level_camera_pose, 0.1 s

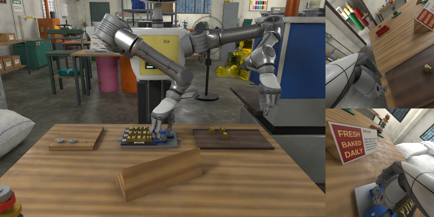R 5 435 888, -2 100 -1, -74 -2 -67, 30, tips 15 28 134, 26 74 135, 7 74 135, -11 43 71. L 419 346 948, -1 100 0, -6 0 100, 14, tips 15 -29 134, 16 -73 136, 7 -47 80, -11 -43 71. Base. Camera 478, 0 34 94, 100 0 0
R501609472498600499426498433030t500500500i500500500m500500500r500500500 L605587487499600500494500600014t500500500i500500500m500500500r500500500 B500500500

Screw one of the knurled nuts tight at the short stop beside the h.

R501609472499600499466498406030r500501500 L605587487500600500494500600014
